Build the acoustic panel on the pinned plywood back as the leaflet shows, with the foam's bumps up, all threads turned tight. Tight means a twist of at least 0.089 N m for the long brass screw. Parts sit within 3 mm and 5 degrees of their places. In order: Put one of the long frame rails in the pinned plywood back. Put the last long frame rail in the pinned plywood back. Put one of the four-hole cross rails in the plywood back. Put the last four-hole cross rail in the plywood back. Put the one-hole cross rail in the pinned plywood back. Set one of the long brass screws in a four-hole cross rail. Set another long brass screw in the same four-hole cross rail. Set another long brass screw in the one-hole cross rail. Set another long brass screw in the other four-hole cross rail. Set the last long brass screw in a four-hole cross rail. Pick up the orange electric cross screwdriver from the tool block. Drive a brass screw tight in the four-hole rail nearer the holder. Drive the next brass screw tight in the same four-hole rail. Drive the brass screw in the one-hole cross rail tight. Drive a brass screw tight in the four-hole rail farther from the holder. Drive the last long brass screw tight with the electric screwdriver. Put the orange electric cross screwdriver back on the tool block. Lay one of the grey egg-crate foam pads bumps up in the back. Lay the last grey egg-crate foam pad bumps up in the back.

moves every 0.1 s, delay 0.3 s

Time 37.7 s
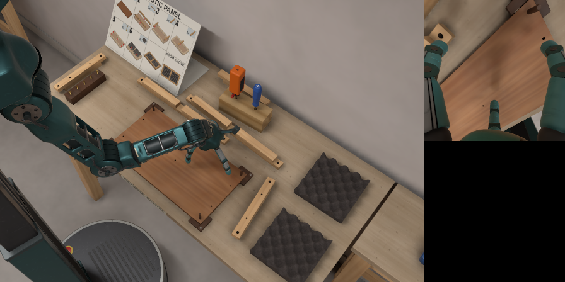C557 R502822449513599497462502407148t500416653i573542653m427542653e424772416

hold
R498496504501498499500t500506500i495497500m505497500
R495491509503496497500t500512500i490494500m510494500
R491485519506492494500t500511500i490494500m510494500
R487481529509487491500t500509500i491495500m509495500
R483482537510483489500t500506500i497498500m503498500
R481487543509481489500i497498500m503498500
R481493547505480493500t500498501i494496501m506496501
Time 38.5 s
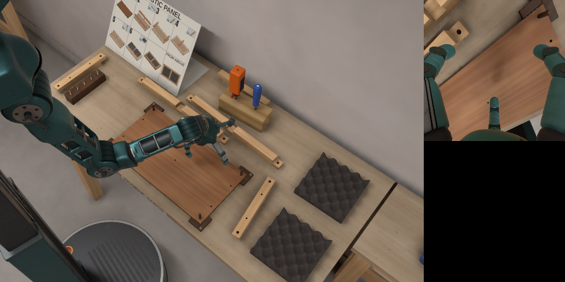C557 R499817455520598505471510405128t500427653i563536653m437536653e422773416

R482498548500480498500t500510501i478487500m522487500
R482502548494482503500t500501499i500500499m500500499
R481505548489483508500t500511500i491495500m509495500
R478508546487484511500t500496499i511506499m489506499
R476510541487487513500
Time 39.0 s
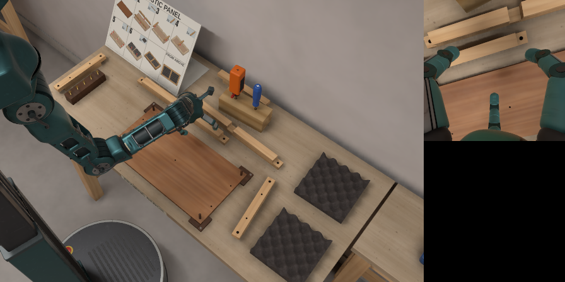C557 R489813480526594521509520402101t500436654i548528654m452528654e418774419

R478509532489490512500
R484506522492493509500
R490503512496497505500
R496501504499499502500
hold
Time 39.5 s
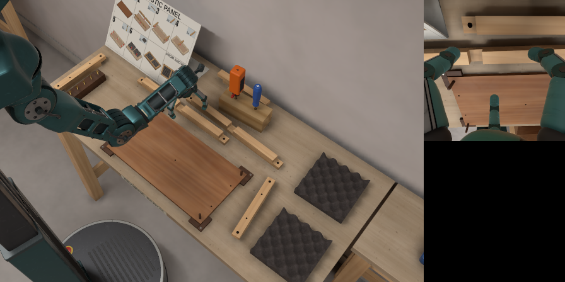C557 R477818501503600502531501405116t500433653i557533653m443533653e431765437

hold
Rt500498500i502501500m501499500
Rm519489501
Ri502501500
Rm518490500
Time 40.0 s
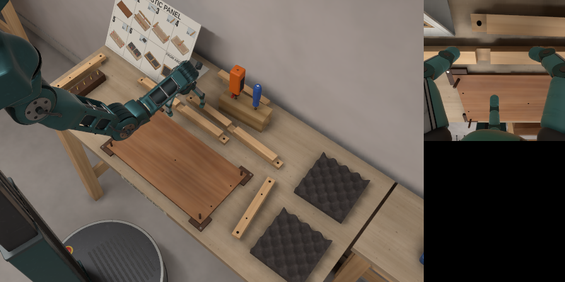C557 R475818503500600500533500405117t500433653i558533653m442533653e433763441

Rm515491500
Rm514492499
Rm513492499
hold
hold
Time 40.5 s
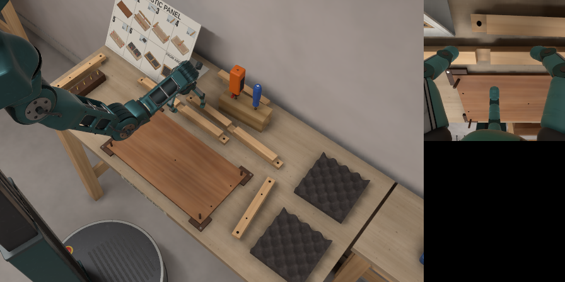C557 R475818503500600500532500405102t500431653i560534653m466520653e433763441

hold
hold
R500508500
R500517500
R500524501
R501526501
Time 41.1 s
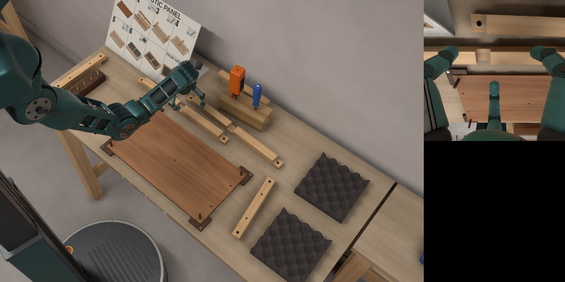C557 R475818503500600500532500405094t500431653i560534653m476514652e433763441

R500524500
R500518499
R500510500
R500503500
hold
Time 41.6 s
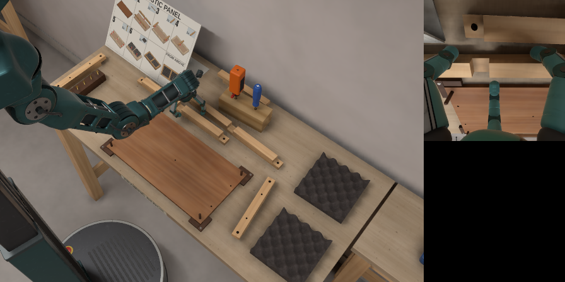C557 R475830503500600500532500405094t500431653i560534653m476514652e434762442

hold
Rt500515500i488493500m508495501
hold
Ri489494500m508495502
Rm510494499
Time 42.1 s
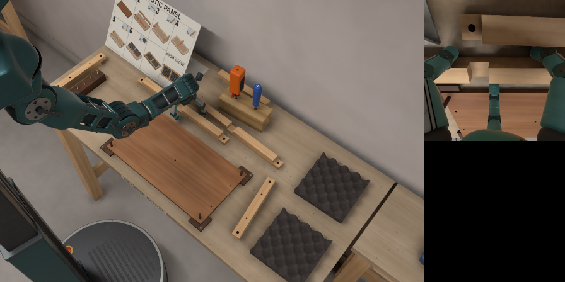C557 R475833503500600500532500405094t500431653i560534653m476514652e434762442

Rt500503500m512493498
Rt500504499m509495497
Rt500504499i498499500m512493495
Rt500505499i497498499m513492493
Ri496498499
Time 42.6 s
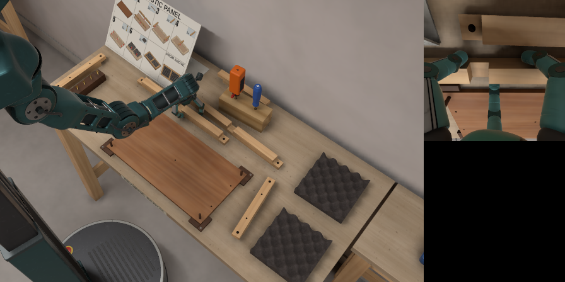C557 R475833503500600500532500405067t500445653i548528653m487507654e434762442

Rt500505500i495497499
Rt500505501
Ri494497500
R500499500
R500491500
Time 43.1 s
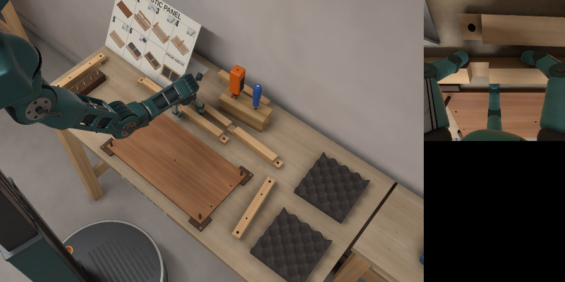C557 R475833503500600500532500405065t500446652i547527652m489507654e434762442

R500481499
R502470496
R504464490
R510470474
R516483458
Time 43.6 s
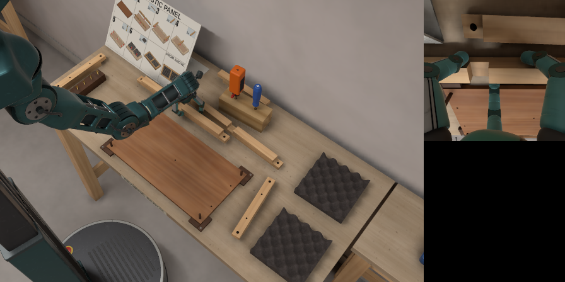C557 R475829503500600500532500405064t500447653i547527652m489507654e433762441

R519492451499500501500
R520496451
R519499453
R517502457499500501500
R513506468
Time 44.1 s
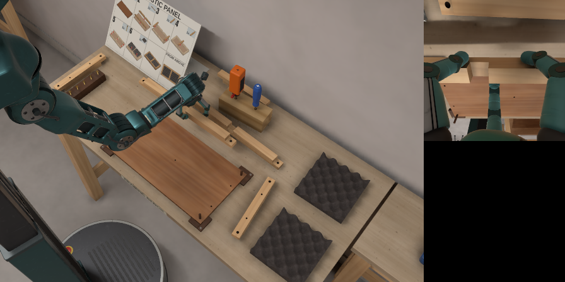C557 R481816487500600500533500405064t500447653i547527652m489507654e433766433

R508509481
R503507492
hold
hold
hold
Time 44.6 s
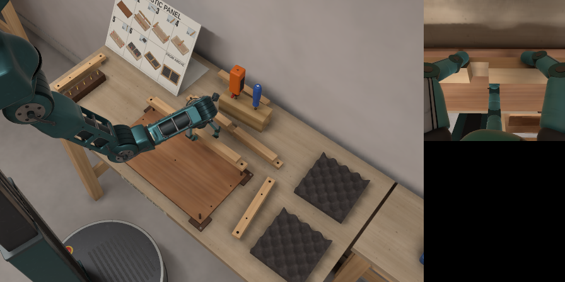C557 R489819467499600500533500405064t500447653i547527652m489507654e435767425

hold
R500501500500501501500
R501503500
R501503500501500501500
R500502500
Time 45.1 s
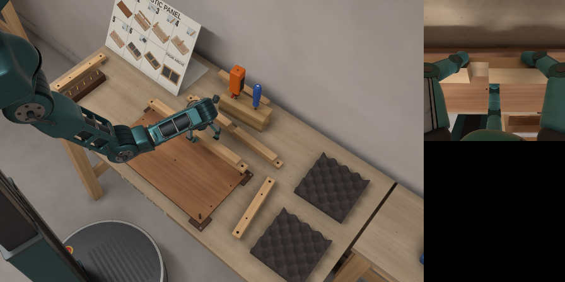C557 R489819467499600499533500405064t500447653i547527652m489507654e435767424

R499503500
R499504500
R500504500
R500503500
hold
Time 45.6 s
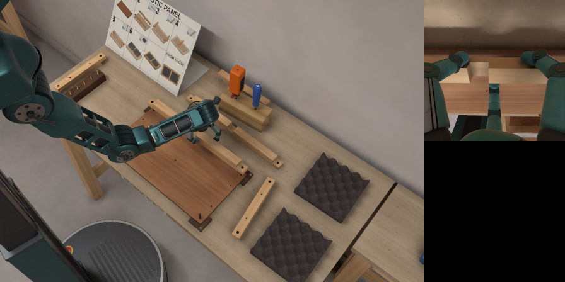C557 R490821467498600500532501405064t500447653i547527652m489507654e436767424

hold
hold
R500505500
R500512500
R500515500
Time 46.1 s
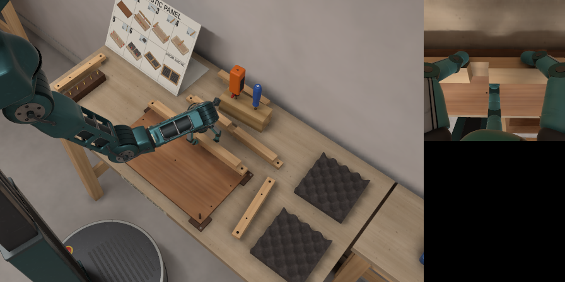C557 R490823467498600500532501405064t500447653i547527652m489507654e436767424

R500513500
R500508500
hold
hold
Rt500488500i510506500m495503500
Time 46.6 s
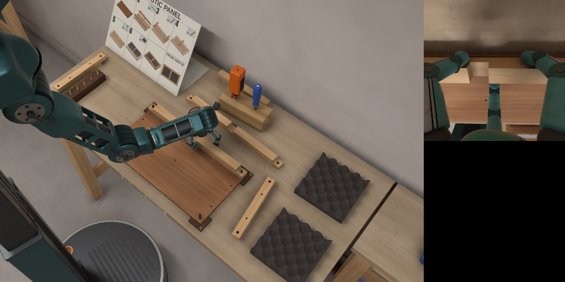C557 R490829467498600500532501405064t500447653i547527652m489507654e436767425

Rt500479498i517510498m492505499
Rt500473495i519511497
Rt500484498i514508498m491505499
Rt500494501i506503501m493504500
Rt500503503i500500502
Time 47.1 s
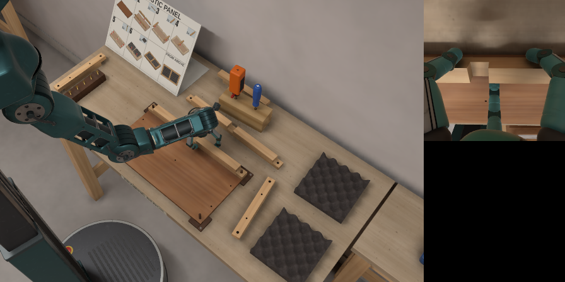C557 R490829467498600500532501405085t500432652i558533652m484509654e436766425

Ri497498502m498501500
Rt500504500
Rt500502500
Ri498499500
hold
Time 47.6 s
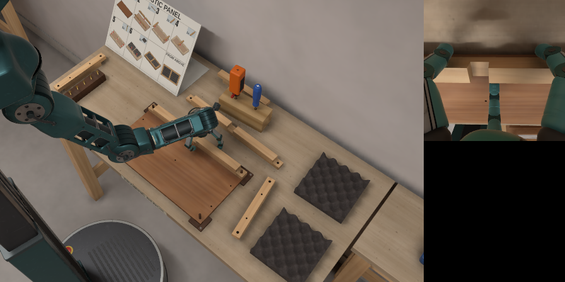C557 R490829467498600500532501405102t500425653i565537652m477514653e436767425

hold
R500491500t500512500i489493500m480511500
R500481500500499499500t500509500i494496500m467519499
R501474502502494496500t500501500i501500500m465520499
R503472505503487493500t500494500i507504500m475514499
R504477508503481489500
R505484510504477486500
R505490510503475485500
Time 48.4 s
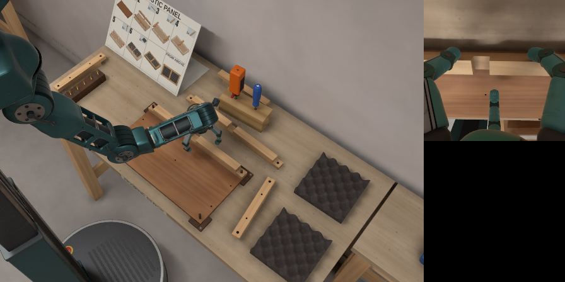C557 R490822467501600501536501407110t500433653i557533652m450529654e435767424

R506492509501475485500
R506493509500476484500
R506494509499477483500
R505494508498477483500
R505494507497476483500
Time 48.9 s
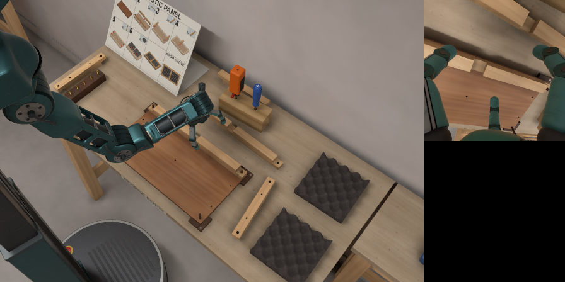C557 R493813472523597512570491430128t500428653i563536652m437536653e433768425

R506494506495476484500
R506495504494477484500
R505495502493477483500
R505496500491477484500
R505495498490477485500
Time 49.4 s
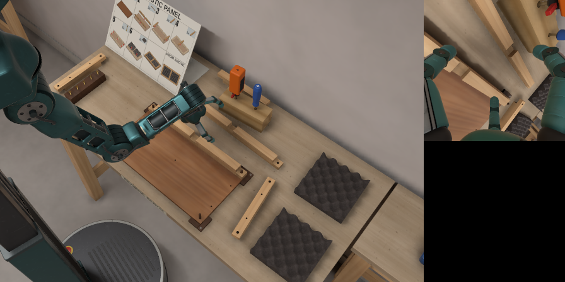C557 R497810477545586523587463467128t500428653i563536652m437536653e430769426

R505495496490477485500
R504497494489478486500
R504497493487478487500
R504497493486477488500
R504498494484478489500
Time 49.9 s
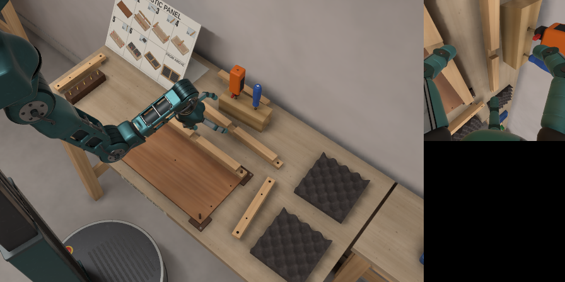C557 R500807476557575533576437513128t500428653i563536652m437536653e427770426

R504499495483478491500
R503499496482478492500
R503499497482479494500
R503500497481479495500
R503500498481478497500
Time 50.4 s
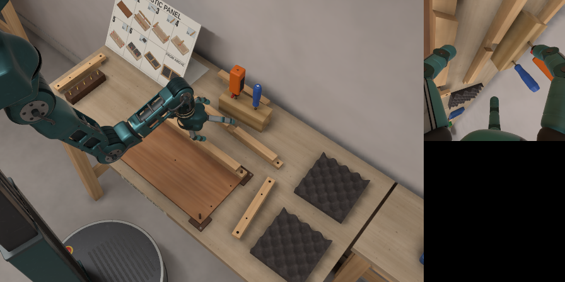C557 R503806473557573537546434559128t500428653i563536652m437536653e425771427

R502501499481478498500
R502500499481478499500
R502499498481477500500
R503499499483477500500
R503499499484477501500
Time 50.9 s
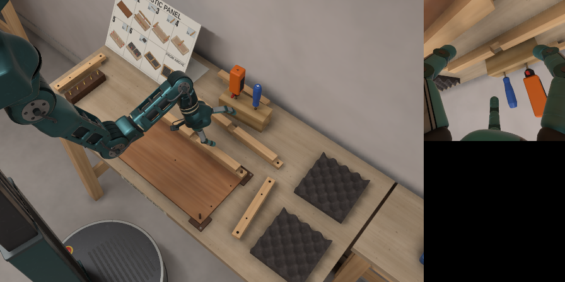C557 R504806471549581532509458590128t500428653i563536652m437536653e427769430

R503497500484476502500
R504495501485475502500
R505494501486475503500
R505494501486475504500
R505494501487474505500
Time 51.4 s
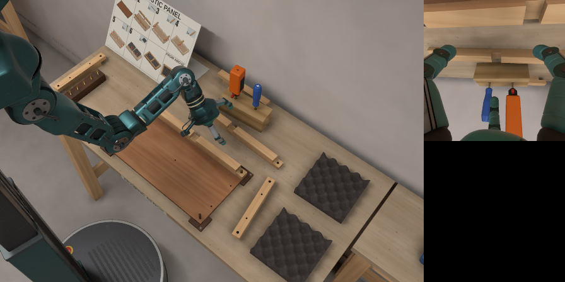C557 R505805470535591523467489594128t500428653i563536652m437536653e429767434

R505495502488474506500
R505497502489474506500
R506498502491474507500
R505499502492474507500
R505500502493476507500
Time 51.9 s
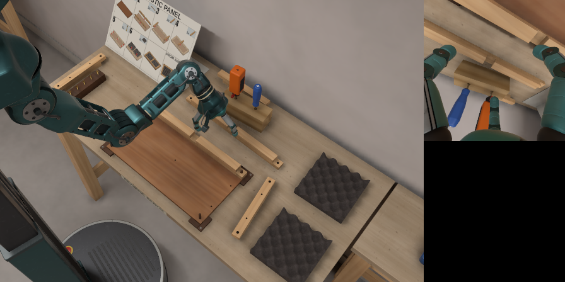C557 R507803471517598511426505568128t500428653i563536652m437536653e434764437

R504501501495481506500
R503501501497487504500
R500501500499494502500
hold
R500500500500500500500
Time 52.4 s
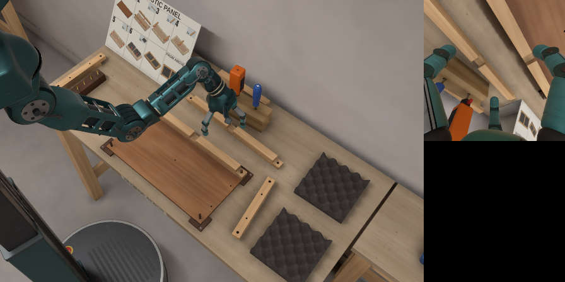C557 R510802472502600501404501528128t500428653i563536652m437536653e439760438

R500500500
R500500500
R500505500e500505500
R500513500e500513500
R500520500e500519500
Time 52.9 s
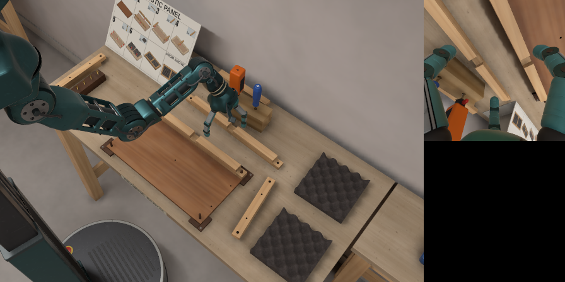C557 R510803471500600500403500523128t500428653i563536652m437536653e440760438

R500524500e499521500
R500524500e499521500
R500522500e499521500
R500517500e500521500
R500509500e501515501
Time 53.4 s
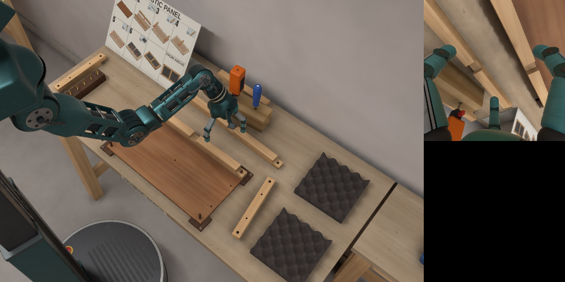C557 R510812471500600500403500523128t500428653i563536652m437536653e440767438

hold
hold
hold
hold
R506501503
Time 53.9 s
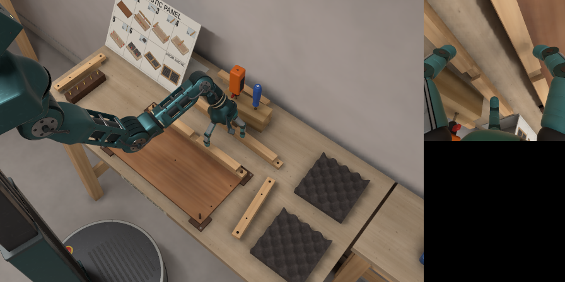C557 R510818472500600500403500523128t500428653i563536652m437536653e440775439

R514501507
R522500512
R526500514
R523500513
R516500509
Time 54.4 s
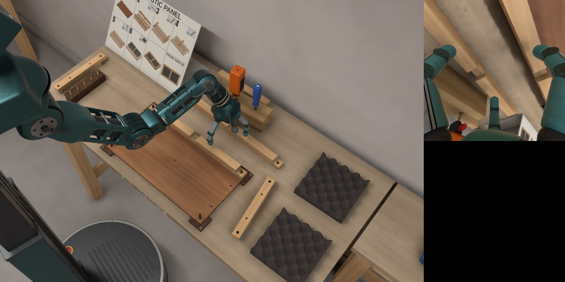C557 R514818474500600500403500523128t500428653i563536652m437536653e443773440

R508499505501500499500
hold
hold
hold
R500501500t500499500i491495500
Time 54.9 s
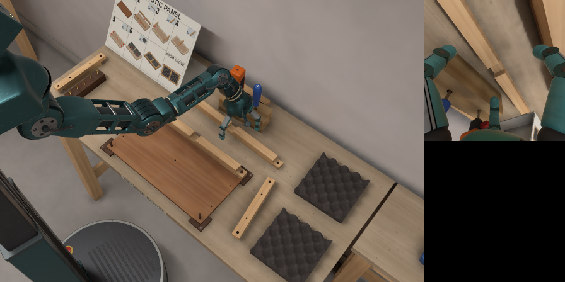C557 R523818479500600500403500523128t500428653i563536652m437536653e451763445

Ri481489502
Ri481489502
Ri482489500
Ri483490499
Ri484491499
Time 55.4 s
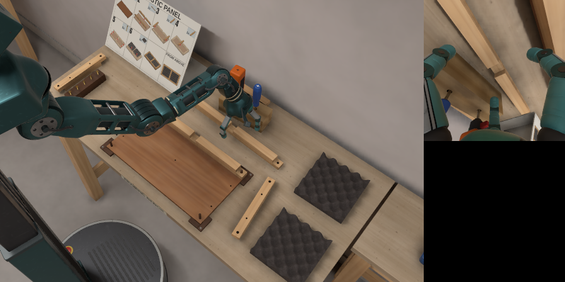C557 R523818479500600500403500523120t500427653i551530654m437536653e451763445

Ri486492499
Ri490494499
hold
hold
hold
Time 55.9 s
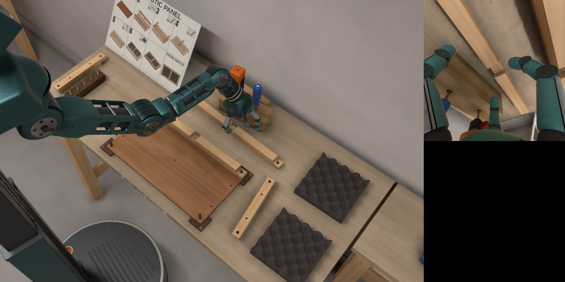C557 R523818479500600500403500523102t500427653i528516653m437536653e451763445

Rt500499500
R500501500
R500508500
R501516500
R501523500
R501526500
R500524500
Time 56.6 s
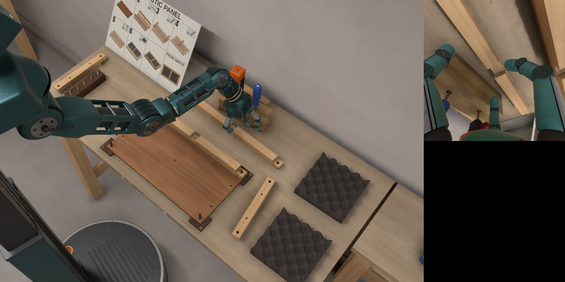C557 R523820479500600500403500523100t500426653i524514652m437536653e451763445

R500519500
R500510500
hold
hold
Rt500512500i492495500m508495500
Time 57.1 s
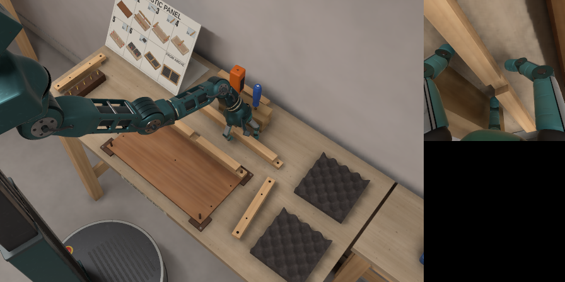C557 R523832479500600500403500523100t500426653i524514652m437536653e452762446

Rt500519501i492495502m512493501
Rt500518500i492495502m512493501
Ri490494499m510494499
Rt500504499i489493497
Rt500504499
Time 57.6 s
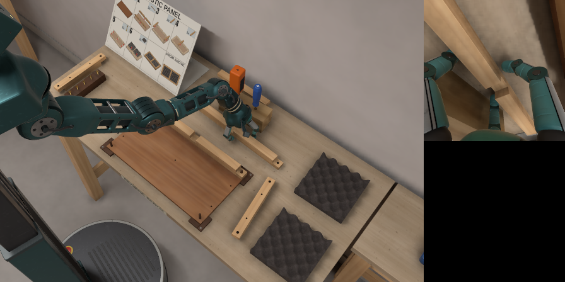C557 R523833479500600500403500523084t500436653i519511653m444533653e452762446

Rt500505499i488493496
Rt500505499i487492494m503498500
Rm504498500
Rt500505500m505497500
Rt500505501m506496500
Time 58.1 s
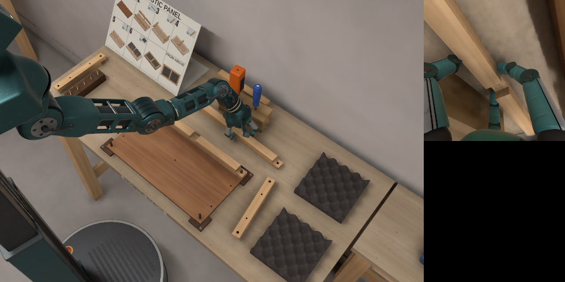C557 R523833478500600500403500522065t500446652i511507654m452528652e452762446

Rm507496500
R500499500
R500491500
R499482500
R497473498500499500500
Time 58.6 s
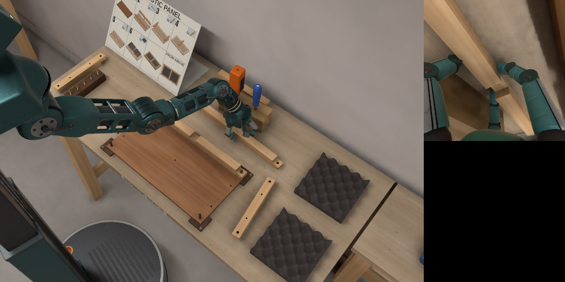C557 R523833479500600500403500523064t500446653i511506654m453527652e452762446

R491469492499499500500
R480473482499498500500
R468480473499497501500
R462486466498497502500
R460489464
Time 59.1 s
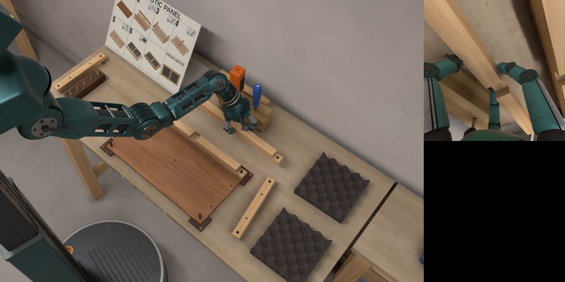C557 R520821476501600500402501521064t500447653i511507655m453527653e449766444

R460494463499498501500
R461497463
R459500464
R458501467
R456502468499500502500
